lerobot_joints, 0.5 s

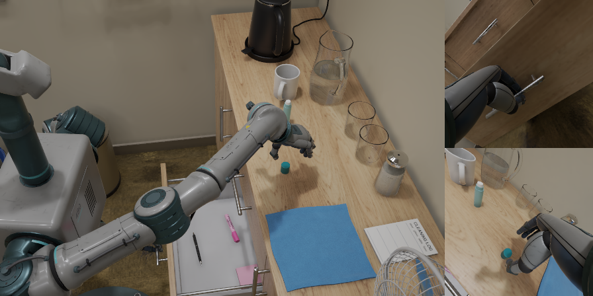R joints 106 -21 76 37 83 64 -162, 602 273 541, -7 11 -99, 88 47 -1, 62, tips 15 9 122, 21 86 123, 4 86 123, -12 87 119, -27 87 105. L joints 136 140 -40 97 103 -69 155, 201 227 78, 46 7 -88, -87 -18 -47, 0, tips 17 -44 120, 21 -59 122, 5 -55 123, -12 -59 119, -27 -61 108. Torso joints 643. Camera 467 -611 1488, -4 68 -73, 100 5 0
{"right_j1.pos": 105.6, "right_j2.pos": -21.2, "right_j3.pos": 75.7, "right_j4.pos": 37.5, "right_j5.pos": 83.2, "right_j6.pos": 64.4, "right_j7.pos": -162.0, "right_grip.pos": 67, "right_thumb_x.pos": 14.9, "right_thumb_y.pos": 8.9, "right_thumb_z.pos": 121.9, "right_index_x.pos": 21.2, "right_index_y.pos": 86.0, "right_index_z.pos": 123.1, "right_middle_x.pos": 4.1, "right_middle_y.pos": 85.9, "right_middle_z.pos": 122.8, "right_ring_x.pos": -12.4, "right_ring_y.pos": 86.7, "right_ring_z.pos": 119.2, "right_little_x.pos": -27.4, "right_little_y.pos": 87.1, "right_little_z.pos": 104.9, "left_j1.pos": 135.8, "left_j2.pos": 139.8, "left_j3.pos": -39.7, "left_j4.pos": 96.5, "left_j5.pos": 103.4, "left_j6.pos": -69.0, "left_j7.pos": 155.1, "left_grip.pos": 0, "left_thumb_x.pos": 16.9, "left_thumb_y.pos": -44.4, "left_thumb_z.pos": 120.3, "left_index_x.pos": 20.8, "left_index_y.pos": -58.5, "left_index_z.pos": 121.7, "left_middle_x.pos": 4.5, "left_middle_y.pos": -55.4, "left_middle_z.pos": 122.7, "left_ring_x.pos": -11.9, "left_ring_y.pos": -58.8, "left_ring_z.pos": 119.1, "left_little_x.pos": -27.0, "left_little_y.pos": -60.9, "left_little_z.pos": 108.0, "t1.pos": 643.3}

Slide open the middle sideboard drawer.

{"right_j1.pos": 105.8, "right_j2.pos": -20.4, "right_j3.pos": 75.6, "right_j4.pos": 39.0, "right_j5.pos": 82.7, "right_j6.pos": 63.4, "right_j7.pos": -160.1, "right_grip.pos": 67, "right_thumb_x.pos": 15.0, "right_thumb_y.pos": 8.6, "right_thumb_z.pos": 121.8, "right_index_x.pos": 21.1, "right_index_y.pos": 85.9, "right_index_z.pos": 123.1, "right_middle_x.pos": 4.1, "right_middle_y.pos": 86.0, "right_middle_z.pos": 122.6, "right_ring_x.pos": -12.4, "right_ring_y.pos": 86.2, "right_ring_z.pos": 119.2, "right_little_x.pos": -27.3, "right_little_y.pos": 87.9, "right_little_z.pos": 105.2, "left_j1.pos": 132.3, "left_j2.pos": 140.9, "left_j3.pos": -40.6, "left_j4.pos": 94.9, "left_j5.pos": 101.0, "left_j6.pos": -73.2, "left_j7.pos": 159.7, "left_grip.pos": 0, "left_thumb_x.pos": 18.0, "left_thumb_y.pos": -71.4, "left_thumb_z.pos": 104.3, "left_index_x.pos": 20.6, "left_index_y.pos": -44.4, "left_index_z.pos": 116.7, "left_middle_x.pos": 5.0, "left_middle_y.pos": -44.7, "left_middle_z.pos": 117.3, "left_ring_x.pos": -11.5, "left_ring_y.pos": -53.4, "left_ring_z.pos": 117.2, "left_little_x.pos": -27.0, "left_little_y.pos": -54.8, "left_little_z.pos": 107.0, "t1.pos": 643.4}
